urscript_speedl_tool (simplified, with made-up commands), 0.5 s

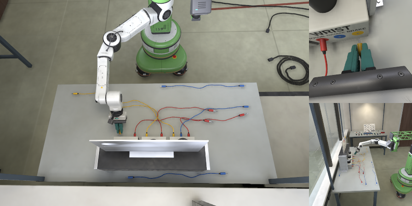R -251 1125 304, -1 82 -57, -100 0 1, 11. Base. Camera 1181, -4 92 39, 100 4 0

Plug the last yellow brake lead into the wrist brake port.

speedl(in_tool([0.020, 0.000, 0.013, 0.01, 0.01, 0.00]), a=5)
rq_move(254)
set_base([0.000, 0.000, 0.000])
